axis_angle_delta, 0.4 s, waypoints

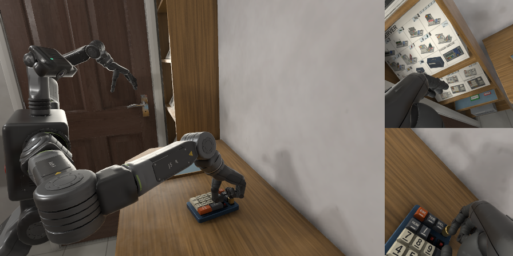R 488 -467 34, -6 0 -100, 99 -8 -6, 8, tips 17 30 106, 18 62 106, 6 43 74, -10 40 66, -21 39 59. L 405 273 311, 0 0 -100, -100 0 0, 96, tips 15 12 123, 21 -106 124, 4 -106 125, -13 -107 122, -28 -104 102. Base. Camera 118 -959 451, 46 84 -29, 87 -49 -5

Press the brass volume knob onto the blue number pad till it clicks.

right position: -0.2 0.1 -1.5; rotation: 0.04 1.00 0.05 0.6; gripper: 0.9; thumb: 0.0 0.0 0.0; index: -0.1 0.2 0.2; middle: 0.0 0.0 0.0; ring: 0.0 0.0 0.0; little: 0.0 0.0 0.0
left position: 0.0 0.0 0.0
base: 0.0 0.0 0.0
